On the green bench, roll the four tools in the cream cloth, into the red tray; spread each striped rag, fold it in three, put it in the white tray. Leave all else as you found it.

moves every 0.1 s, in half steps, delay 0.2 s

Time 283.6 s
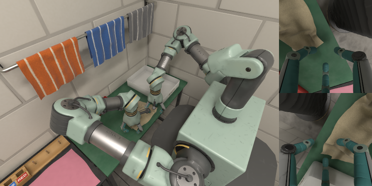C545 R521690401504600497422505562066t500459646i535520647m464521646e558592446 L488684362500600500579500438052t500534647i529483647m471484647e446591317

Ri499499500m501500500
R502500496t500504499i494497499m505497499
R500502494t500501500i499500500m500499500
R499506491m500499500
R498508490m499501501
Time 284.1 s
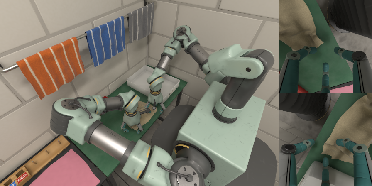C545 R521691400504600497422505562061t500461646i533519646m466519646e558592445 L488684362500600500579500438052t500534647i529483647m471484647e446591317

R499510491
R499510493i501500500
R500512494e500522506
R502512496e498526504
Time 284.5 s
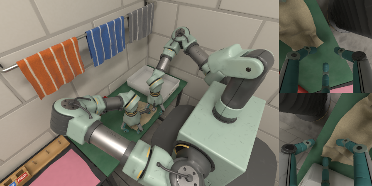C545 R521692399504600497422505562064t500460646i534520647m466520647e556594445 L488684362500600500579500438052t500534647i529483647m471484647e446591317

R502512496e503528508
R501512498e500524504
R501510498e502520505
R501508498
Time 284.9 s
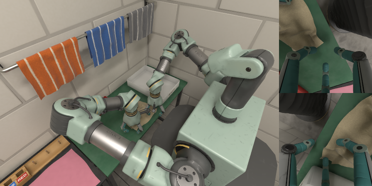C545 R521695399504600497422505562064t500460646i535520647m466520647e556598446 L488684362500600500579500438052t500534647i529483647m471484647e446591317

hold
R501502498
hold
hold
hold
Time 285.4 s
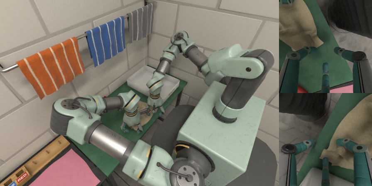C545 R521696399504600497422505562064t500460646i534520647m466520647e556599446 L488684362500600500579500438052t500534647i529483647m471484647e446591317

hold
Rm499500500
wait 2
R502502496
hold
Rt500502500i498499500m503499500
R503502499t500506499i492496499m508496499
Rt500501500i499499500m501500500
R500502500t500507499i491495498m509495498
R500502500t500501501i500500501m500500501
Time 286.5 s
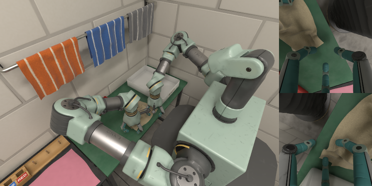C545 R521696399504600497422505562055t500464646i530517646m469518646e556600446 L488684362500600500579500438052t500534647i529483647m471484647e446591317

Rt500504499i495497499m505497499
R500502500t500500501i501501501m499501501
Rt500504499i497498500m503498500
Rt500501501i501501502m500501502
R500502500t500504499i496498500m504498500
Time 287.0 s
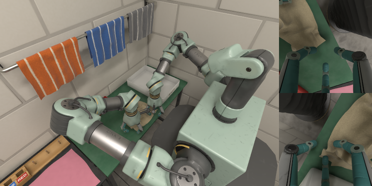C545 R520696399504600497422505562048t500467646i527515645m472515645e556600446 L488684362500600500579500438052t500534647i529483647m471484647e446591317

Rt500501500i500501501m500501501
R500504500t500504499i495498499m505498499
Rt500501501i500501501m500501501
R500502500t500504499i494497499m505498499
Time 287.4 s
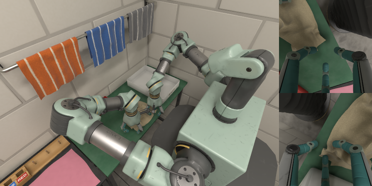C545 R520696399504600497422505562043t500470646i525514646m474514645e556600446 L488684362500600500579500438052t500534647i529483647m471484647e446591317

R500502500t500500501i501501502m499501502
Rt500505499i494497499m505498499
Rt500500501i502502502m499501502
Rt500503500i497499500m503499500
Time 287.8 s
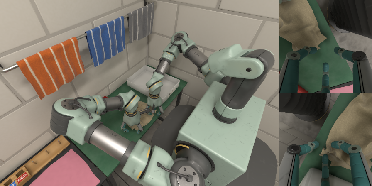C545 R520697400504600497422505562037t500472646i522512645m477512645e556600446 L488684362500600500579500438052t500534647i529483647m471484647e446591317

R501502498t500500501i501502502m499501502
Rt500503499i497499500m502499500
R500502500t500501500i501501501m500501501
R500504500t500504499i496499499m504499499
R500502500t500501500i500501501m500501501
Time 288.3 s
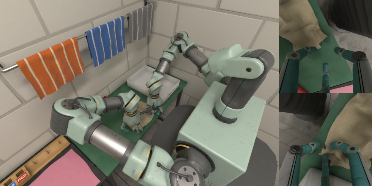C545 R520696400504600497422505562031t500475646i520511645m479511645e556600446 L488684362500600500579500438052t500534647i529483647m471484647e446591317

Rt500503499i496498499m504499499
R501502498t500510496i488494495m512494495
Rt500500501i500501501m499501501
Rt500505499i494497498m505497499
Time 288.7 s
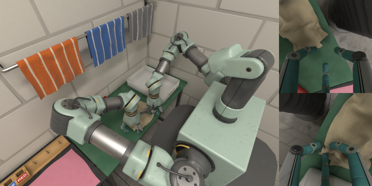C545 R519697400504600497422505562025t500478645i517509645m482510645e556600446 L488684362500600500579500438052t500534647i529483647m471484647e446591317

R501500498t500494503i508505504m493504504
Rt500498501i504502503m496502503
R501502498t500497502i506504504
R500504500t500499500i503502502m497502502
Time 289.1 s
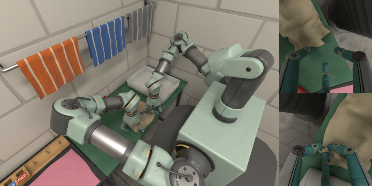C545 R519697400504600497422505562017t500481645i513507644m486508644e556600446 L488684362500600500579500438052t500534647i529483647m471484647e446591317

Rt500505498i497498499m504498499
R500502500t500511495i490494495m510494495
R500502500t500513494i487493493m514493493
Rt500508497i491495496m509496496
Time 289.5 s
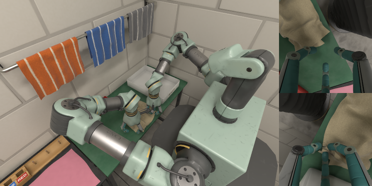C545 R519697400504600497422505562012t500484644i511506643m488506643e556600446 L488684362500600500579500438052t500534647i529483647m471484647e446591317

R501500498t500502500i497499499m503499499
Rt500500501i499500500m501500500
R502502496t500499501i500501501m499501501
Rt500498501i502502502m498502502
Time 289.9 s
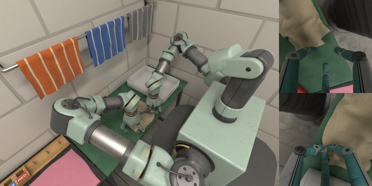C545 R519697400504600497422505562006t500487644i509504642m490505642e556600446 L488684362500600500579500438052t500534647i529483647m471484647e446591317

Rt500497502i503502503m497502503
Ri504503503m497503503
R503504499t500497502m496503503
R503504499t500499501i502502502m498502502
R502502501
Rt500501500i499500500m501500500
Rt500505498i494497498m505498498
R499502502t500510495i488494493m512494493
Rt500514493i484491490m516491490
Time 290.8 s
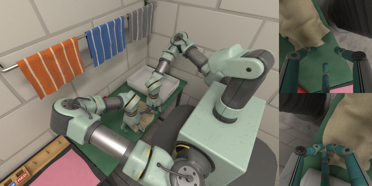C545 R519697400504600497422505562007t500487645i509504643m490505643e556600446 L488684362500600500579500438052t500534647i529483647m471484647e446591317

Rt500520488i476487482m524487482
R500502500t500524484i471484474m529484475
Rt500524484i470484474m530484474
R500502500
Rt500524484i470484474
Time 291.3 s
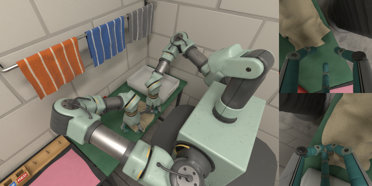C545 R519697401504600497422505562002t500490643i508503643m492503643e556600446 L488684362500600500579500438052t500534647i529483647m471484647e446591317

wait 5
R501502498
hold
hold
hold
R501498498499496502500
R501500498499490502500
R502498501498480504500
R502496501498474506500
R502494501497468507500
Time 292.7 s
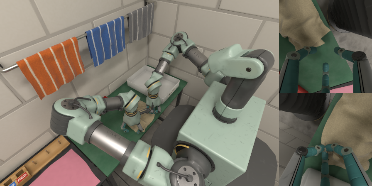C545 R518697401503600497420505559002t500490643i508503642m492503643e556600446 L488684362500600500579500438052t500534647i529483647m471484647e446591317

R502490501499466508500
R503488499499464508500e515498506
R503488499498462510500e522508509
R501490498496462509500e527512513
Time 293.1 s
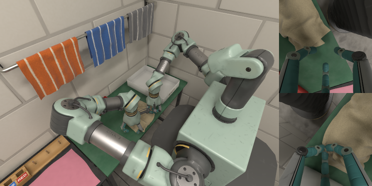C545 R518697401500600496410502543002t500490643i508503643m492503643e558599447 L488684362500600500579500438052t500534647i529483647m471484647e446591317

R502490501496462509500e522500509
R502490501497466507500e514496504
R500490500499468508500
R501492498500474506500
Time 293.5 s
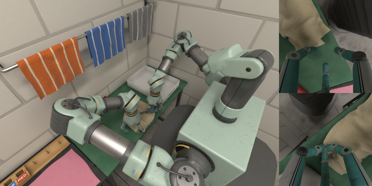C545 R518695401496600493402497522002t500490643i508503643m492503643e562599449 L488684362500600500579500438052t500534647i529483647m471484647e446591317

R501492498498480504500
hold
hold
hold
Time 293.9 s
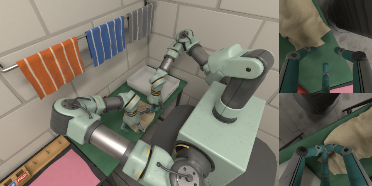C545 R518694401494599492400494507002t500490643i508502643m492503643e564598449 L488684362500600500579500438052t500534647i529483647m471484647e446591317

hold
R501498498499500502500 L507498499500502500500t500503500i503498500m497498500
L513498501
R503498497497500503500 L520498504499506497500
R503496499496498505500 L525498508499508497500
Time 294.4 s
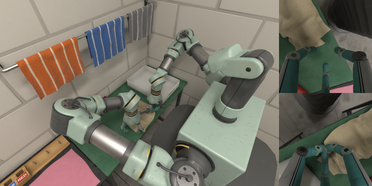C545 R518694402493599491400494506002t500490643i508502643m492503643e564598449 L488684362500600500578500438056t500536647i531482647m469482647e447591318

R503496499493500506500 L529500512497508497500
R501496498493500506500 L533502514499510497500
R501498498493500506500 L535502515497510497500
R501498498493500506500 L533502514499510497500
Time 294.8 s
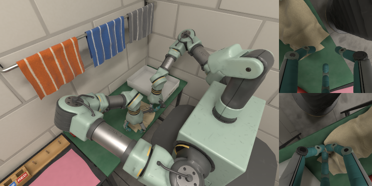C545 R518694402490599488401491506002t500490643i508502643m492503643e568599450 L493684364502600499575498434058t500537647i532481647m468482647e449592322

R503498499493500506500 L533502514497510497500
R503498499493500506500 L531504513497508497500
R503498497492498508500 L532506516499506497500
R501498498492500508500 L532508518
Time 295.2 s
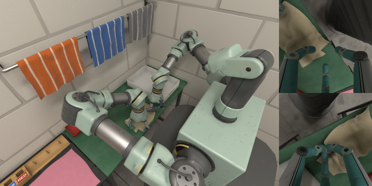C545 R518694402487598483401488507002t500490643i508502643m492503643e571601452 L499685368504600497571495430058t500537647i532481647m468482647e451593327

R501496498492500508500 L531512520
R501496498493500506500 L531516520
R501496498493500506500 L527518518
R501498498493500506500 L522520514
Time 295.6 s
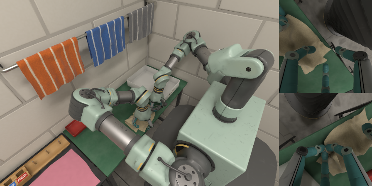C545 R518694402483596479402484507002t500490643i508502643m492503643e576602453 L505688371504600497570495429058t500537647i532481647m468482647e455595333

R501498498493500506500 L514522508
R502498496493500506500 L509522504
L504520500
R502496496497500503500 L501516498
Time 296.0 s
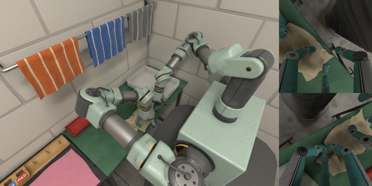C545 R518694402479595475402481508002t500490643i508502643m492503643e579604454 L507692373504600497570495429058t500537647i532481647m468482647e457599336

L501510498
hold
hold
R501498498
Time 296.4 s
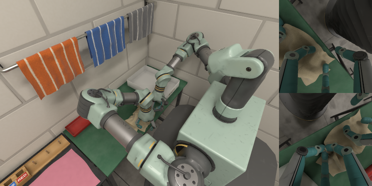C545 R518693402479594474402480508002t500490643i508502643m492503643e581604454 L507694373504600497570495429058t500537647i532481647m468482647e457601337

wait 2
L500502496
L499504497
L499508497499500502500
L499508497
L501508498
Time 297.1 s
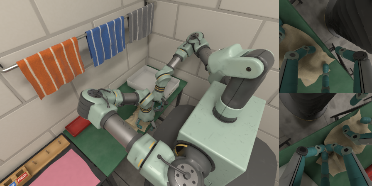C545 R518694402479594474402480508002t500490643i508502643m492503643e581604454 L507694373504600497570495429058t500537647i532481647m468482647e457601337

L501508498
hold
L501498498
hold
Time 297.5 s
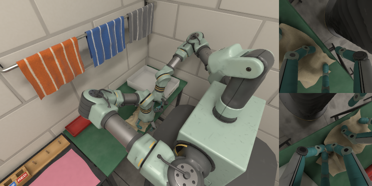C545 R518693402479594474402480508002t500490643i508502643m492503643e581604454 L507696374503600496570495429058t500537647i532482646m467482647e458602338

hold
L500498496m501499500
hold
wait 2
L501498498i499500500m501500500
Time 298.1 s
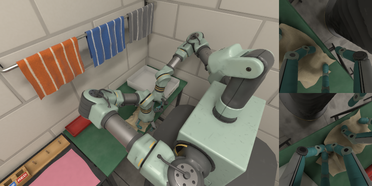C545 R518694402479594474402480508002t500490643i508502643m492503643e581604454 L507696373503600496570495429058t500537647i532481647m468481647e458602338

L501500498
hold
L502502496
L502504496m500501500
hold
Lt500499500m501501500
Lt500497499i497502499m503502499
L500504496t500493498i493504498m507504498
L499502497t500498500i498501500m502501500
L499502497t500493498i492505498m508504498
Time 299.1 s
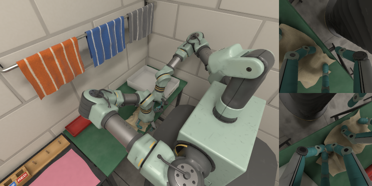C545 R518694402479594474402480508002t500490643i508502643m492503643e581604454 L507696374503600497570496429054t500535646i531482646m470483646e458602338

Ri469485473 L499502497t500502501i502499502m498499502
Lt500501501i501499502
L500502496t500501501i500499501m499499501
L500504496t500495499i495502499m504502499
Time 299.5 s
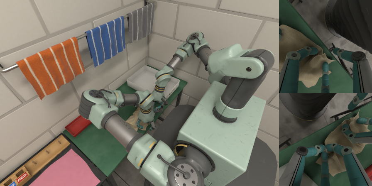C545 R518694402479594474402480508002t500491643i508503643m492503643e581604454 L507696374503600497570496429044t500531646i527485645m475486645e458602338

L497504497t500498499i498500500m502501500
L497504497498500499500t500493498i491504498m508505498
Lt500500501i500499501m499499501
Lt500493499i492504498m507504498
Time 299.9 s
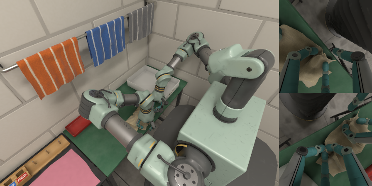C545 R518694402479594474402480508002t500491643i508503643m492503643e581604454 L507696374503600497570496429040t500529645i525486645m477487645e457602338

L500502496t500503501i503498502m497498502
Lt500501501m496498502
L500502496t500501501i501499502m498498502
L499504497t500495499i496501500m503501500
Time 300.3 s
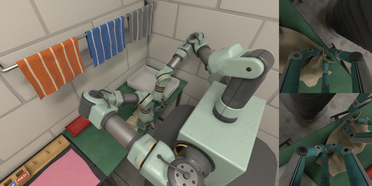C545 R518694402479594474402480508002t500491643i508503643m492503643e581604454 L506697374503600497570495429034t500526646i522488644m480489644e457603338

Lt500499500i500499501m499500501
L499504497t500493498i492504498m507504498
Lt500500501i499499502m499499502
L497502497t500496499i495502499m504502499
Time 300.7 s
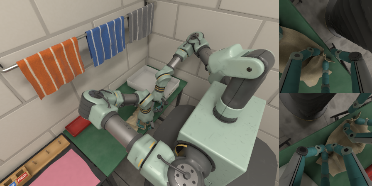C545 R518694402478594474402480508002t500491643i508503643m492503643e581604454 L506696374503600497570495429031t500524646i521489645m481489645e457603338

L498502495t500490496i487506495m511506495
L498504495t500501501i502498502m497498502
Lt500502501i502498501m497498502
L500502496t500501501i498500500m500500501
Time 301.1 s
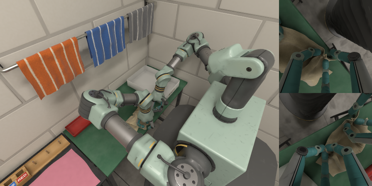C545 R518694402479594474402480508002t500491643i508503643m492503643e581604454 L506697374504600496570495429017t500517644i516491643m487493643e457603338

Lt500500501i501499501m498499501
L499504497t500494498i493503498m506503498
Lt500489495i486507494m513507494
Lt500501501i501498503m496498503
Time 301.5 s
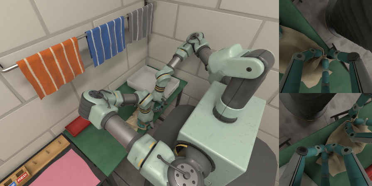C545 R518694402479594474402480508002t500491643i508503643m492503643e581604454 L506697374503600497570495429020t500520646i517491644m486492644e457603338

L498502495t500502502i502498502m496498503
L498502495t500499501i497501500m501500501
Lt500503502i504497504m494496504
Lt500503502i505496504
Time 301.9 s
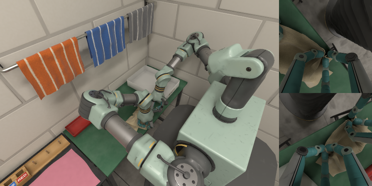C545 R518694402479594474402480508002t500491643i508503643m492503643e581604454 L506697375504600497570495429014t500517645i514493644m489494644e457603337

Lt500502501i502497502m497498502
Lt500501501i503497503m496497503
L497504497t500499500i501498501m499499501
Lt500494497i495502498m505502498
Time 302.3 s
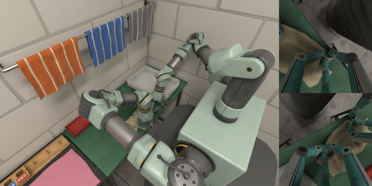C545 R518694402479594474402480508002t500491643i508503643m492503643e581604454 L506697375504600497570495429014t500517646i514493645m489494645e457603337

Lt500488495i488505495m511506494
Lt500487494i486506493m513507492
L500502496t500488494i483508491m514508491
Lt500485492i479510487m518511487
L498502495t500487493i481510488m516510489
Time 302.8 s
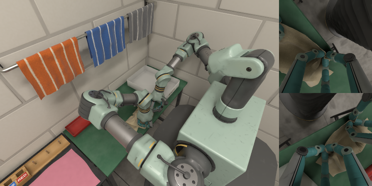C545 R518694401478594473402480508002t500491643i508503643m492503643e581604454 L505697375504600497570495429003t500510644i510495643m493496643e457603337

Lt500488494i483509490m515509490
L498504495t500489494i485508491m514508491
Lt500490495i486507492m512507492
Lt500482489i476512483m522513483
Lt500476483i470516474m528516474
L498504495t500475483i469516473m529517473
hold
L497502497
hold
L498504495
hold
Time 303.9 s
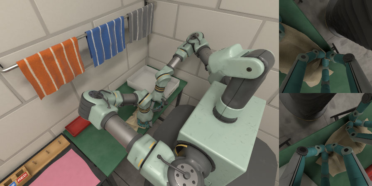C545 R518694401478594473402480508002t500491643i508503643m492503643e581604454 L505697375504600497570495429003t500510644i510496643m494496643e457603337

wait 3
L500498496500500500500
L498496495
L496492494
L496486494
L493482495
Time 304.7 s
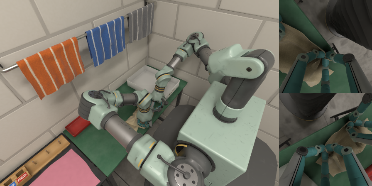C545 R518694402479594474402480508002t500491643i508503643m492503643e581604454 L505697375504600497570495429002t500509644i510495643m494496643e457603337

L495480496
L495482496
L497486497
hold
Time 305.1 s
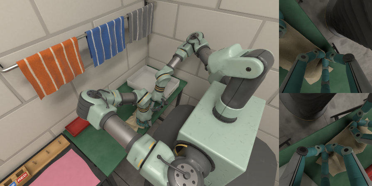C545 R518694402479594474402480508002t500491643i508503643m492503643e581604454 L504694375504600497570495429002t500509643i510495643m494496643e456600336

hold
hold
R501490498501502498500 L498490499502502501500
R499482497503504499500 L496482500
R496468498503506497500 L490472502506506500500
